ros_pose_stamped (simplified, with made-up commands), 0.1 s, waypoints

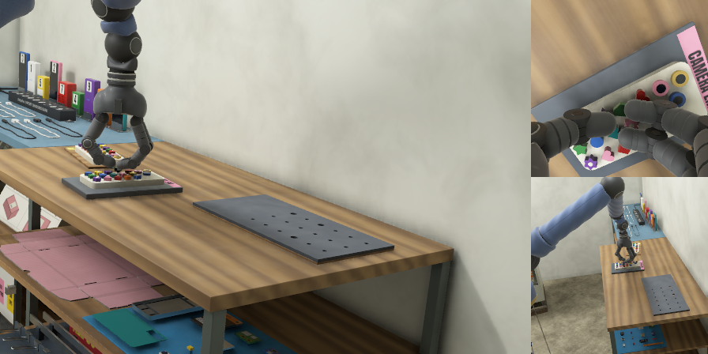R 686 -527 43, -2 0 -100, -13 -99 0, 4, tips 0 -15 158, 15 14 160, -15 10 160. Base. Camera -1001 -502 429, 95 -20 -22, -18 -98 9
pose: {position: {x: 0.6859, y: -0.5267, z: 0.0433}, orientation: {x: -0.998, y: 0.067, z: 0.012, w: 0.000}}
gripper: {position: 0.0040}
thumb: {thumb_x: 0.0000, thumb_y: -0.0147, thumb_z: 0.1584}
index: {index_x: 0.0152, index_y: 0.0139, index_z: 0.1604}
middle: {middle_x: -0.0152, middle_y: 0.0097, middle_z: 0.1597}
base: {forward: 0.0000, left: 0.0000, turn_left: 0.000}

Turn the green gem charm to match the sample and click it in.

pose: {position: {x: 0.6862, y: -0.5272, z: 0.0431}, orientation: {x: -0.994, y: 0.111, z: 0.011, w: 0.001}}
gripper: {position: 0.0013}
thumb: {thumb_x: 0.0000, thumb_y: -0.0131, thumb_z: 0.1576}
index: {index_x: 0.0152, index_y: 0.0118, index_z: 0.1593}
middle: {middle_x: -0.0152, middle_y: 0.0096, middle_z: 0.1598}
